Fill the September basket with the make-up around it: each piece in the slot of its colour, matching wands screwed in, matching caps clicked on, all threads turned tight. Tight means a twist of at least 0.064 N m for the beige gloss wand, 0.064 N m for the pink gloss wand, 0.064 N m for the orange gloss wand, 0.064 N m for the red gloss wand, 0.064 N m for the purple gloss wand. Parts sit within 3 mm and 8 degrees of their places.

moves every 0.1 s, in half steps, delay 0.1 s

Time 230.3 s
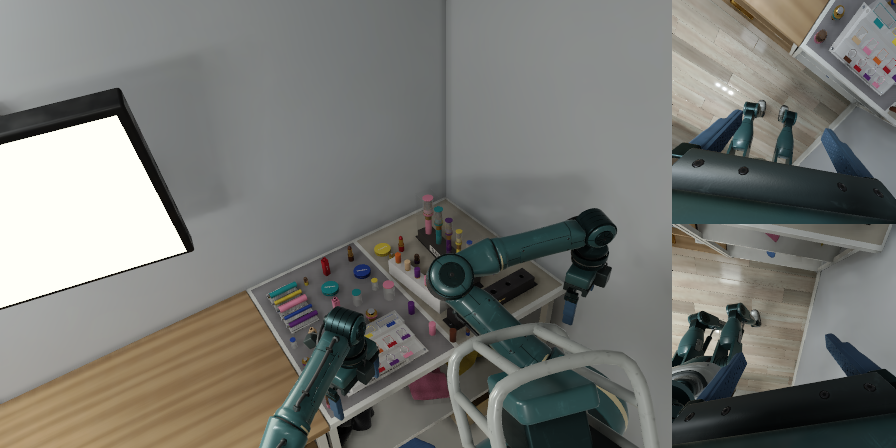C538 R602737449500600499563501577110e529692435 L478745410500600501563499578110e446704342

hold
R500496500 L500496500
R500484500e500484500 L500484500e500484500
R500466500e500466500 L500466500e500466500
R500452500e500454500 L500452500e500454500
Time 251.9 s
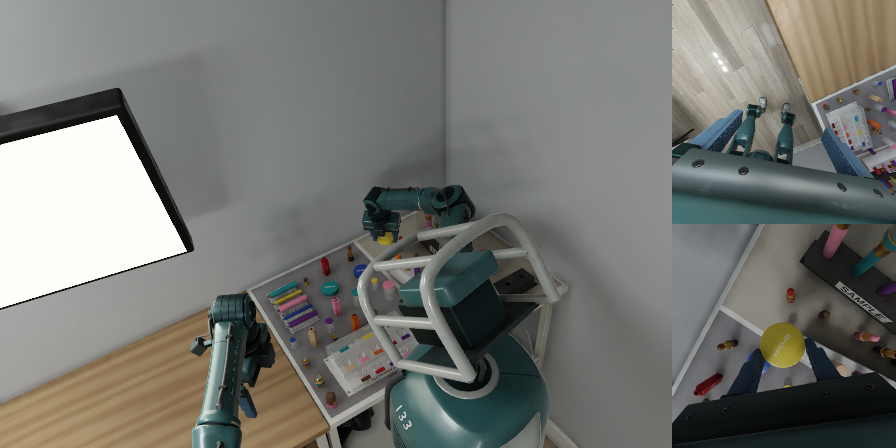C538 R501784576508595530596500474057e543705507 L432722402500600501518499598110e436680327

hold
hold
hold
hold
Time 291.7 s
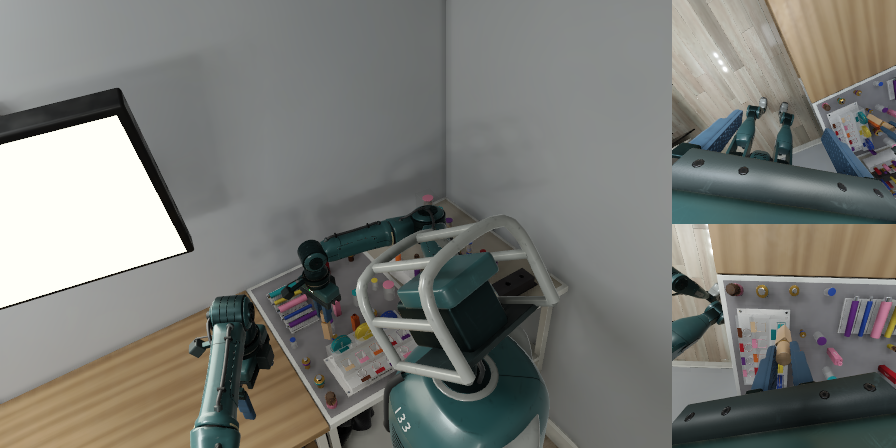C538 R457770486500600499417500556018e528716508 L432722402500600501518499598110e436680327

R516500483500388500500
R518500482500388500500
R518500482501388502500
R518500482499388502500
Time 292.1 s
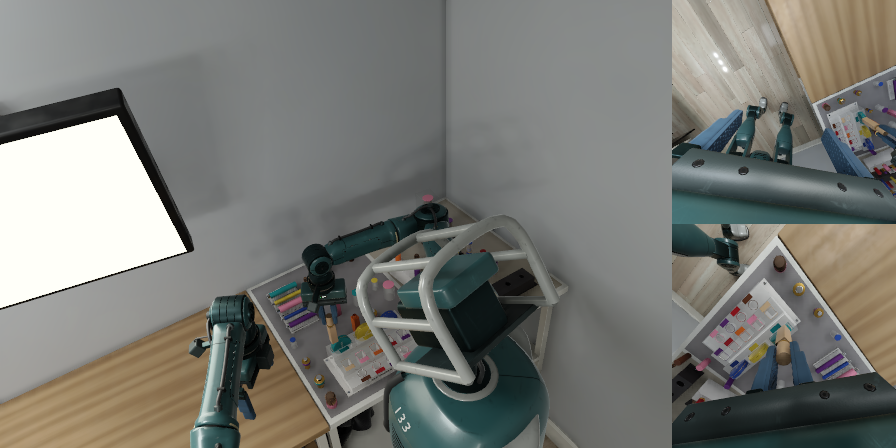C538 R460770482500600500402500478018e530715508 L432722402500600501518499598110e436680327

R518502482499386502500
R516508483501386502500
R516516483501388502500
R516532483500390500500
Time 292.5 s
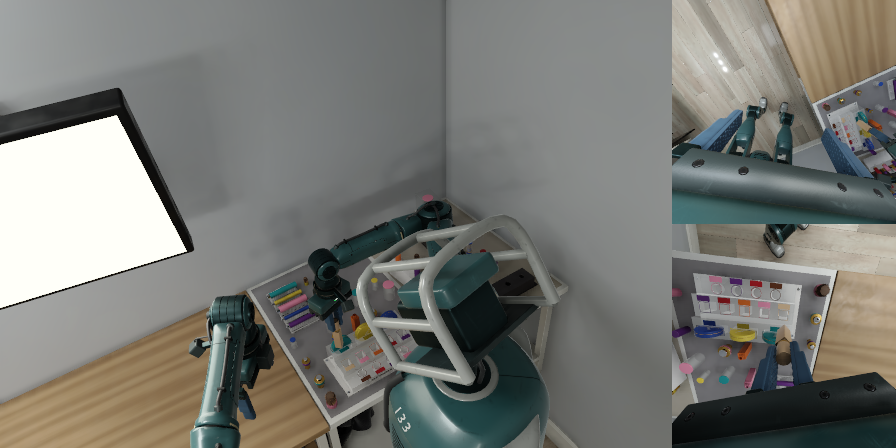C538 R463772479500600500450500413018e532714508 L432722402500600501518499598110e436680327

R516544485500398500500
R513548488498428501500
R508542493499458502500
R503526497500482500500
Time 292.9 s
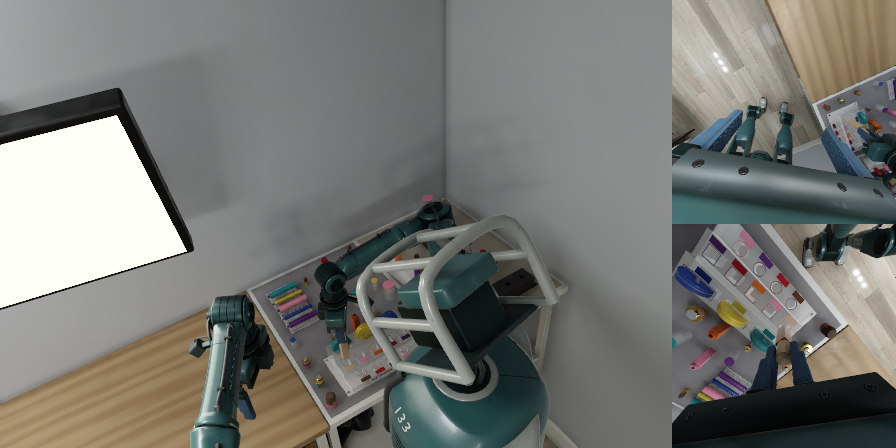C538 R466781476500600500503500400018e533715508 L432722402500600501518499598110e436680327

hold
R498500501500500500500
hold
hold
hold
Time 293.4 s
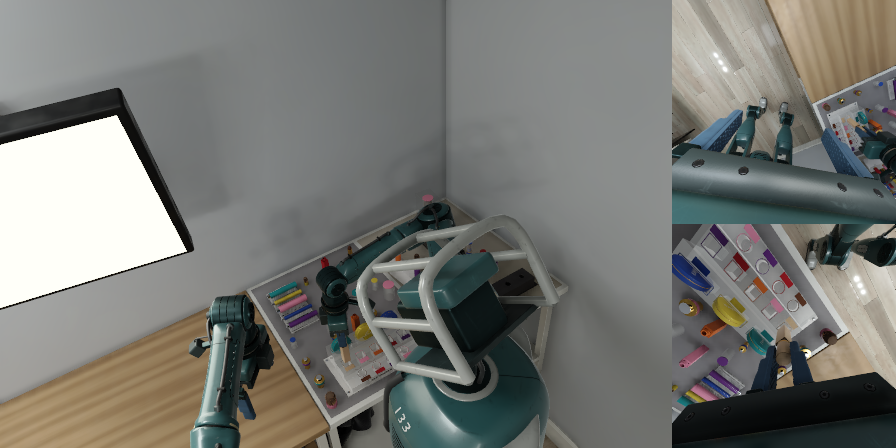C538 R466782476500600500506500400018e533716508 L432722402500600501518499598110e436680327

R500504500
R499508498502500499500
R499510498
R499510498e496496501
R498514501
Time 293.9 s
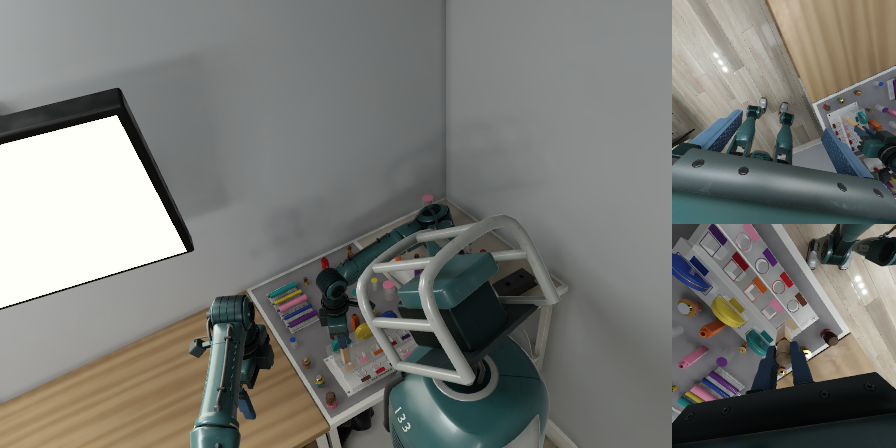C538 R466784476500600501506501400018e532716508 L432722402500600501518499598110e436680327

R498516501501500502500
R500524500
R500528500
R500530500
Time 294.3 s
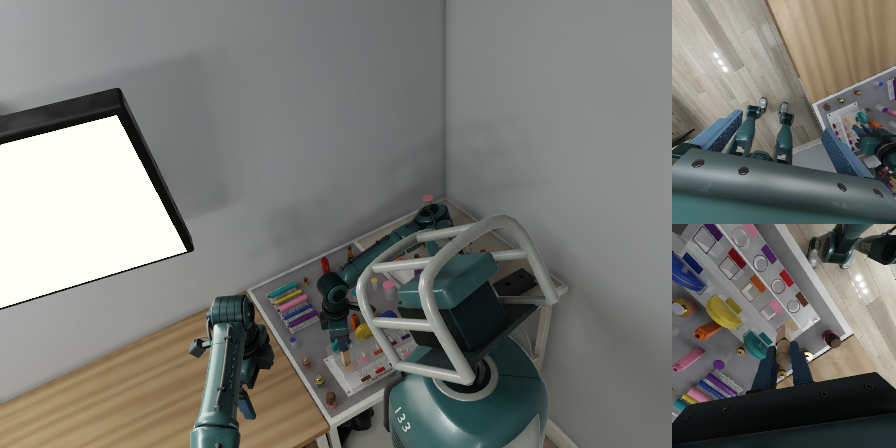C538 R466787476500600501506501400018e532717507 L432722402500600501518499598110e436680327

R500528500
R500520500
R500512500
R500506500
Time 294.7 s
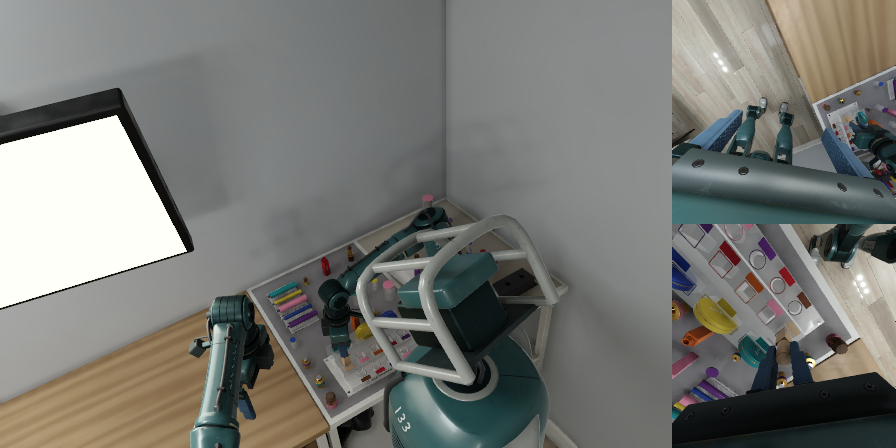C538 R466793476500600501506501400018e531719507 L432722402500600501518499598110e436680327

hold
hold
R500502500500546500500
R500502500499594498500
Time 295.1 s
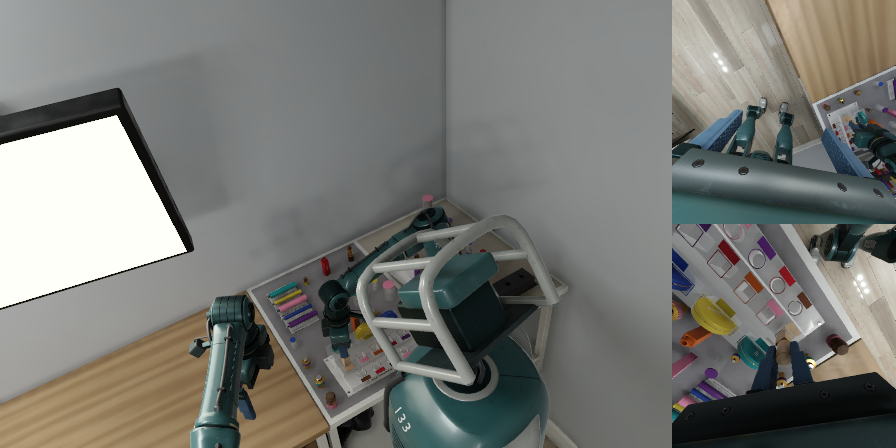C538 R466794476500600501494501400018e531719507 L432722402500600501518499598110e436680327

R502502499499614498500
R502502499501616498500
R502502499501616498500
R502502499499616498500
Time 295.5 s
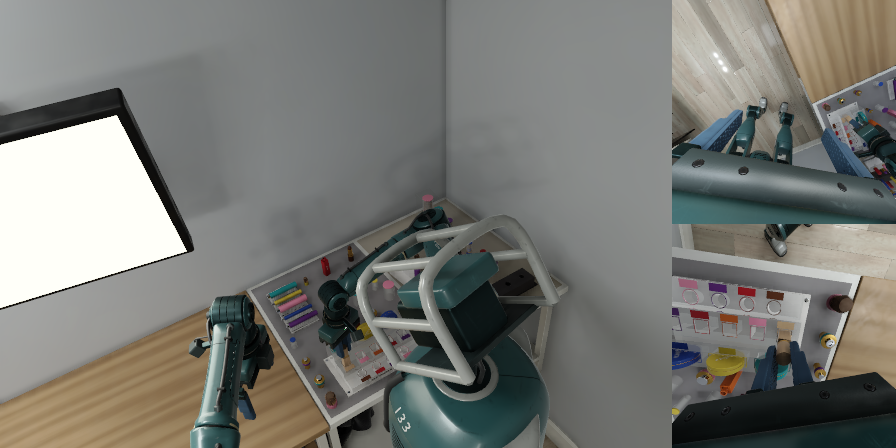C538 R466794476501600501422501438018e531720507 L432722402500600501518499598110e436680327

R502502501499616498500
R500502500499616498500
R500502500499614498500
R502502499499616498500
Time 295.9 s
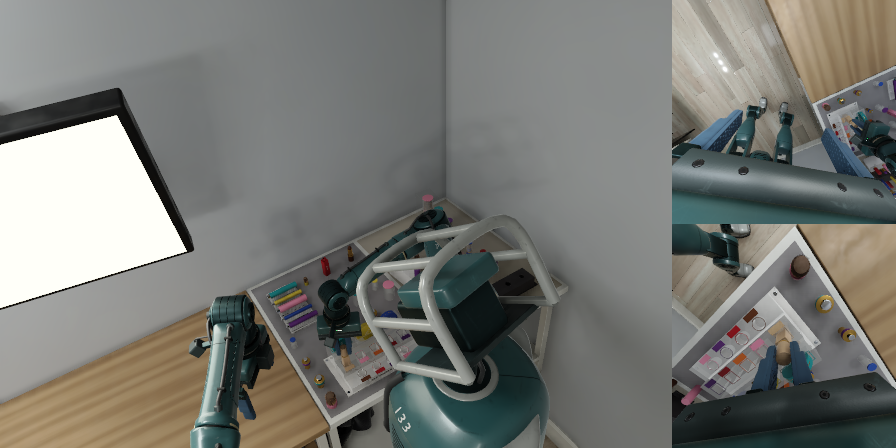C538 R466794476501600500402501518018e531720507 L432722402500600501518499598110e436680327

R502502499499616498500
R500502500499616498500
R500502500499616498500
R500502500499616498500
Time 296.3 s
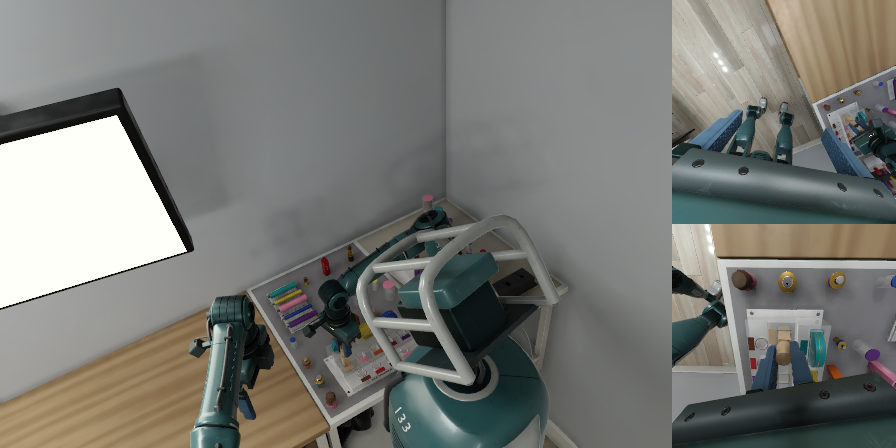C538 R466794476500600500448500585018e531721507 L432722402500600501518499598110e436680327

R500502500499616498500
R500502500499616498500
R500502500500614500500e501492502
R500502500500614500500
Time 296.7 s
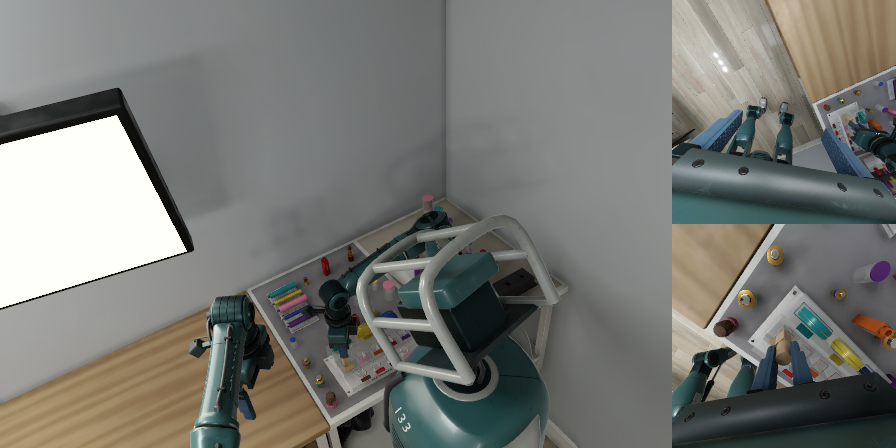C538 R466794476500600500529500596018e532721507 L432722402500600501518499598110e436680327

R498502501498616499500
R498502501498616499500
R498502501500616500500
R498502501500616500500
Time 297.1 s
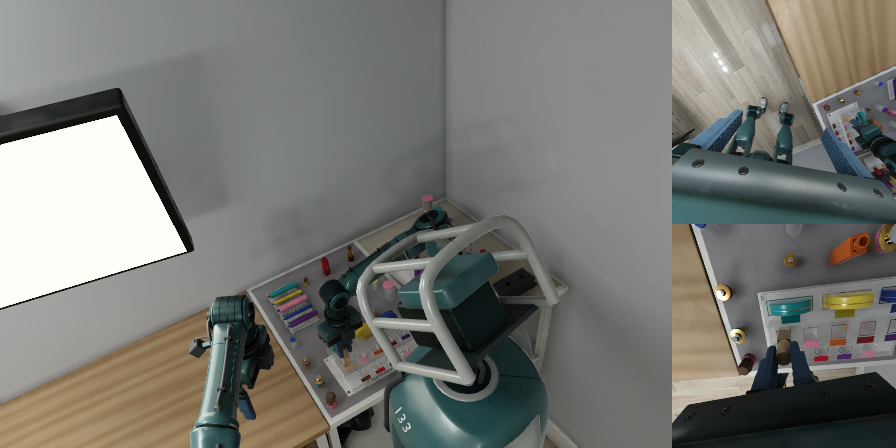C538 R466794476499600500591501541018e532721507 L432722402500600501518499598110e436680327

R499502502500614500500
R501502502500616500500
R501502502500616500500
R501502502499610498500
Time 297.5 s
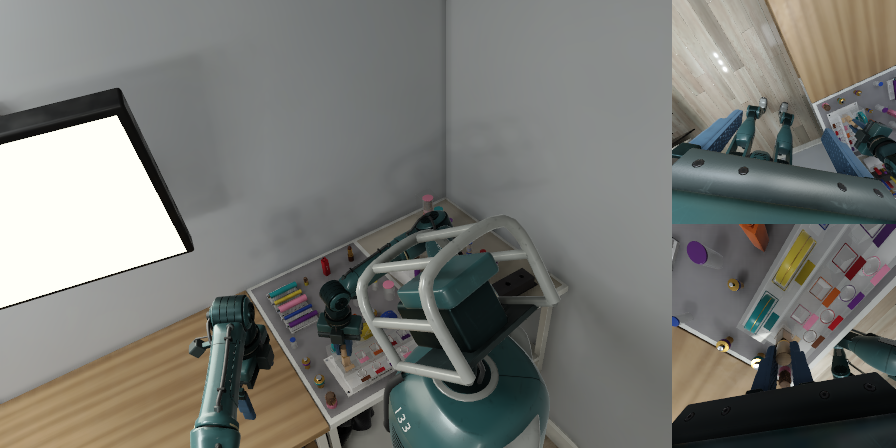C538 R466794476499600500595501469018e532721507 L432722402500600501518499598110e436680327

R501502502499568498500
R501502502502526499500
R501502502502504499500
hold
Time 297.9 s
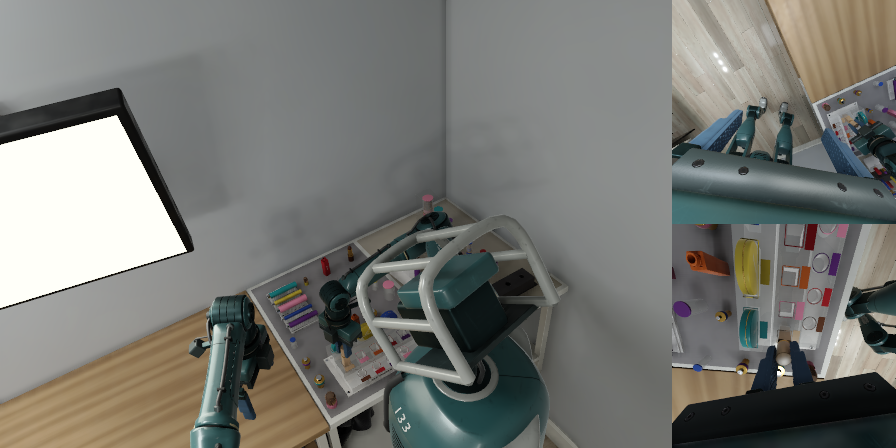C538 R466794476499600500575501434018e532722507 L432722402500600501518499598110e436680327

R501502502500500500510
R501502502500500500507
hold
hold
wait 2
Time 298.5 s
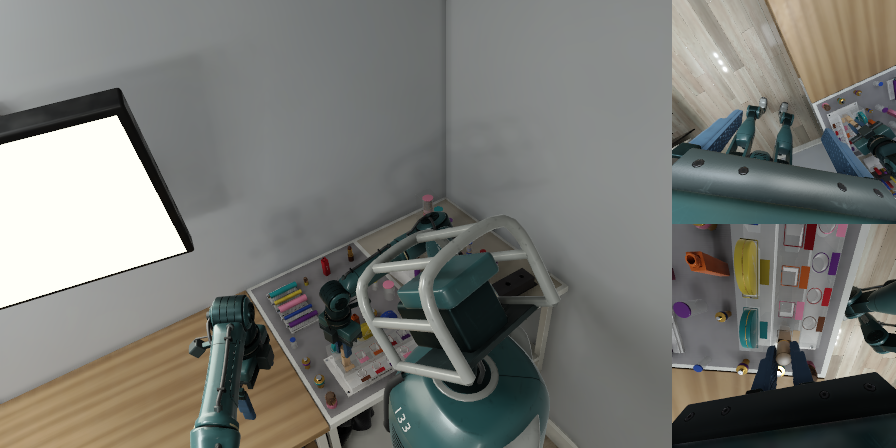C538 R466794476499600500574501433022e532722507 L432722402500600501518499598110e436680327

R500500500500492500500
R499500498500452500500
R500500500500408500500
R500500500501386502500
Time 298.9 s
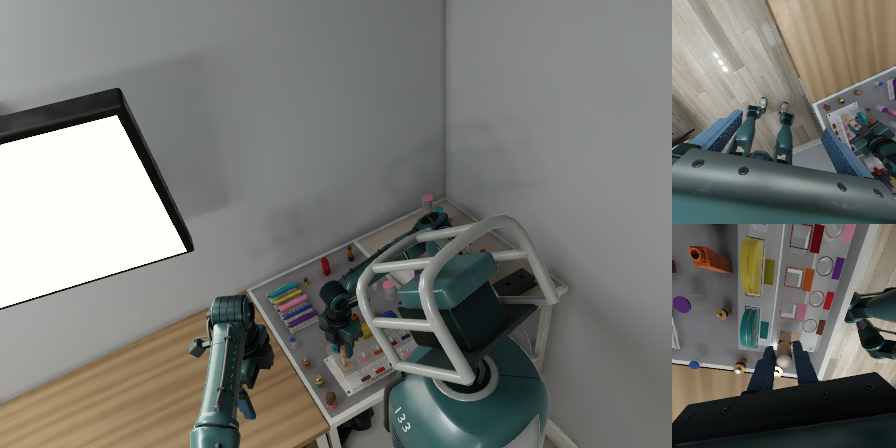C538 R466794476499600500588501452025e532722507 L432722402500600501518499598110e436680327

R500498500501382502500
R500498500501380502500
R500500500500382500500
R500502500500382500500
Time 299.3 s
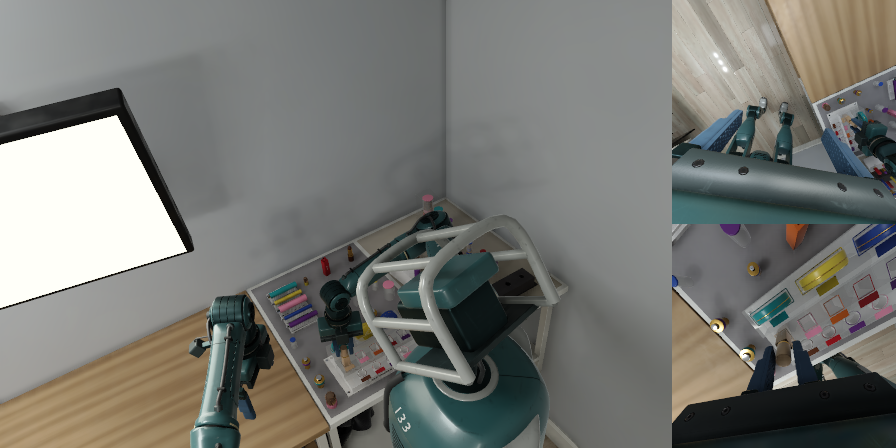C538 R466794476499600500593501536025e532721507 L432722402500600501518499598110e436680327

R500500500498382501500
R501500502499382502500
R501500502501382502500
R500500500501382502500
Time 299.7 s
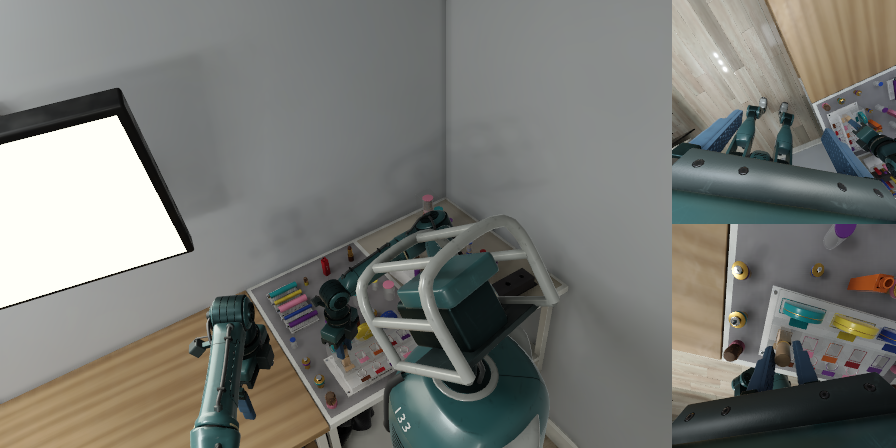C538 R466794476500600499533501594025e532721507 L432722402500600501518499598110e436680327

R498500499500382500500
R500500500500382500500
R500500500501382502496
R500500500501380502500e496494501
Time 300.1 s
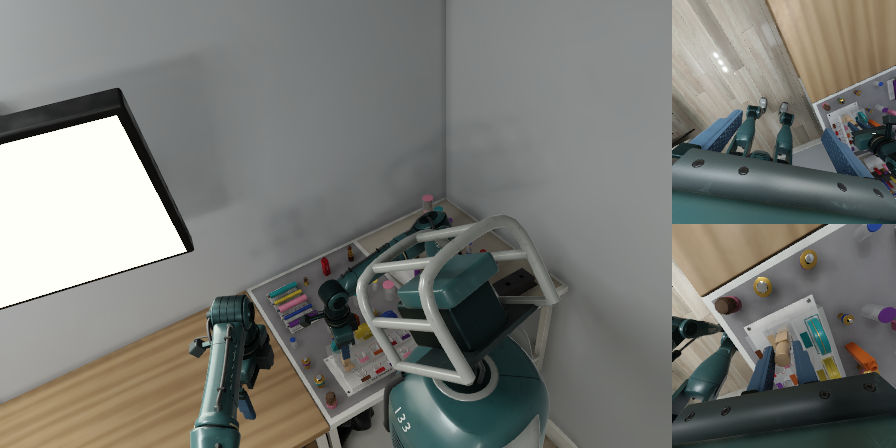C538 R466794476501600499450501587025e532721507 L432722402500600501518499598110e436680327

R500500500501390502500
R500500500500430500496
R500500500500482500500
R500500500500544500496
